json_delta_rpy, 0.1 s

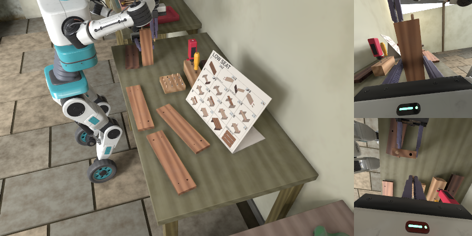R 457 -139 231, 0 0 -100, 99 -17 0, 6. L 435 -54 117, -16 -99 1, -99 16 -1, 68. Base. Camera -79 -1477 998, 32 64 -70, 89 -45 0

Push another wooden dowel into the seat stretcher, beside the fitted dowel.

{"right": {"position": {"x": -1.1, "y": 13.7, "z": 14.7}, "grip": 0.00}, "left": {"grip": 0.42}}
